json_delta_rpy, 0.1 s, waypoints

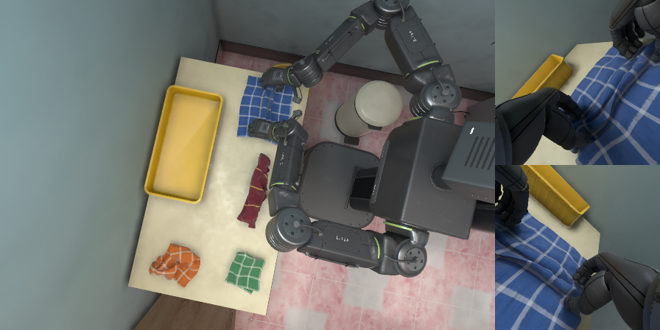R 511 -222 17, 0 0 -100, 100 -1 0, 30, tips 12 18 104, 18 61 105, 3 61 105, -10 61 102, -23 63 92. L 506 -65 17, 1 0 -100, -99 12 -1, 30, tips 13 -18 104, 18 -61 105, 3 -61 105, -11 -61 103, -23 -62 92. Base. Camera 499 146 995, 2 -7 -100, -96 -27 0

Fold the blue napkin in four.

{"right": {"position": {"x": -0.4, "y": -0.1, "z": 13.1}, "rotation": {"roll": -0.1, "pitch": 0.0, "yaw": 0.1}, "grip": 0.71, "thumb": {"thumb_x": 0.0, "thumb_y": -15.8, "thumb_z": 0.0}, "index": {"index_x": 0.0, "index_y": 14.8, "index_z": 0.0}, "middle": {"middle_x": 0.0, "middle_y": 14.8, "middle_z": 0.0}, "ring": {"ring_x": 0.0, "ring_y": 12.9, "ring_z": 0.0}, "little": {"little_x": 0.0, "little_y": 15.0, "little_z": -0.9}}, "left": {"position": {"x": 0.6, "y": 0.1, "z": 12.4}, "grip": 0.71, "thumb": {"thumb_x": -0.1, "thumb_y": 15.6, "thumb_z": 0.0}, "index": {"index_x": 0.0, "index_y": -14.8, "index_z": 0.0}, "middle": {"middle_x": 0.0, "middle_y": -15.8, "middle_z": 0.0}, "ring": {"ring_x": 0.0, "ring_y": -15.9, "ring_z": 0.0}, "little": {"little_x": 0.0, "little_y": -15.2, "little_z": -0.9}}, "base": {"forward": 0.3, "left": -0.5, "turn_left": 0.0}}
